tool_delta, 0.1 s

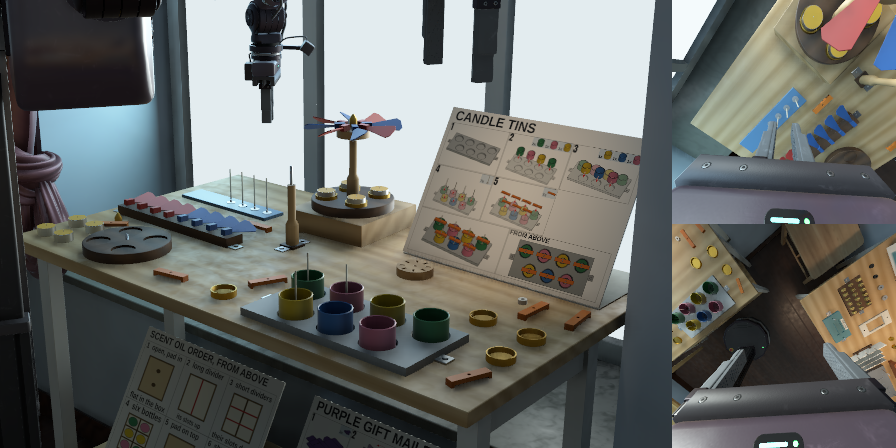R 127 170 1076, 0 100 0, 32 0 -95, 110. L -145 452 2133, 0 100 0, -6 0 -100, 20. Base. Camera 665, 0 31 95, 100 0 0

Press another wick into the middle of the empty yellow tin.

R500500500 L469478535501500500500 B500500500
